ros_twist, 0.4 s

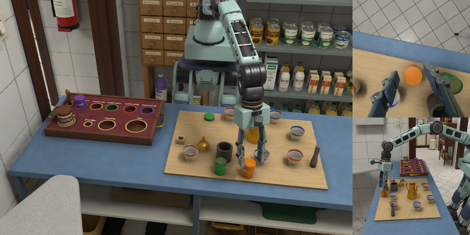R 739 189 91, 19 9 -98, 45 -90 1, 56. Base. Camera 1681 76 904, -81 -11 -58, -14 99 0

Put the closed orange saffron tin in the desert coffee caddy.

twist: {linear: {x: -0.012, y: -0.005, z: -0.041}, angular: {x: 0.00, y: 0.00, z: 0.00}}
gripper: {position: 0.056}
cmd_vel: {linear: {x: 0.000, y: 0.000}, angular: {z: 0.000}}
